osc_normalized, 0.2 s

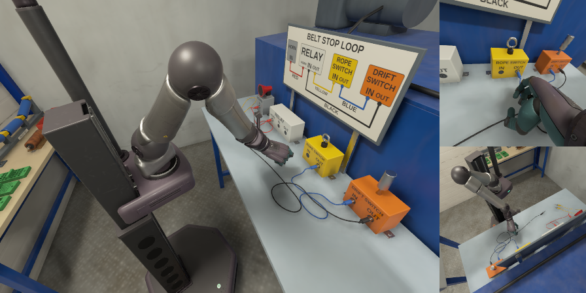R 488 -156 75, 31 25 -92, 61 -79 0, 12, tips 17 28 106, 17 66 107, 6 43 74, -10 41 66, -22 39 59. Base. Camera 0 -566 652, 37 69 -62, 83 -55 -11

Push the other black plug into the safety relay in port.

[0.055, 0.342, -0.029, -0.007, 0.007, 0.230, 0.75, 0.000, 0.000, 0.000, 0.000, 0.000, 0.000, 0.000, 0.000, 0.000, 0.000, 0.000, 0.000, 0.000, 0.000, 0.000, 0.000, 0.000, 0.000]
